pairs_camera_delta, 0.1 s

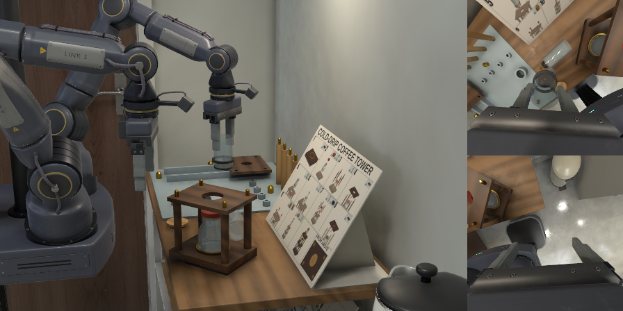R -175 38 1352, 1 96 29, -1 29 -96, 110. L -28 -33 1817, 1 96 29, -56 24 -79, 50. Base. Camera 712, -1 -96 -28

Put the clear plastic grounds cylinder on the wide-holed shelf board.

R: position x=+0 y=+0 z=+0 | L: position x=-5 y=+0 z=-55 rotation rx=-0.2 ry=+0.0 rz=+0.0 grip=-12 | base forward=+0 left=+0 turn_left=+0.0
